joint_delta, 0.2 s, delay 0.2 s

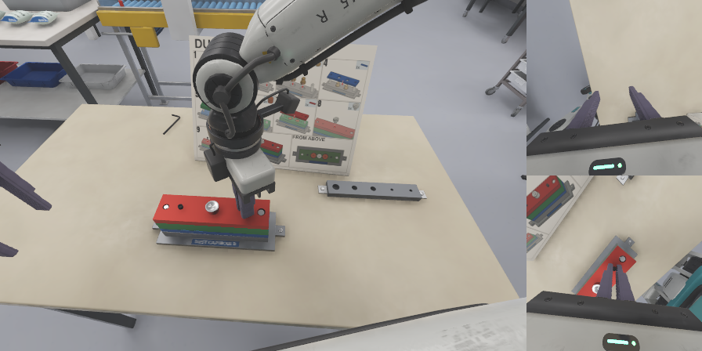R joints 131 6 -128 108 -52 54 147, 373 -19 94, 0 0 -100, -95 -30 0, 8. L joints 114 73 -105 118 100 -94 -60, 380 339 131, 0 0 -100, 97 -24 0, 70. Torso joints 353. Base. Camera 145 -14 467, 62 -11 -77, -18 -98 0

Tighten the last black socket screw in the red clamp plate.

R500499500499500501502514 B500500500
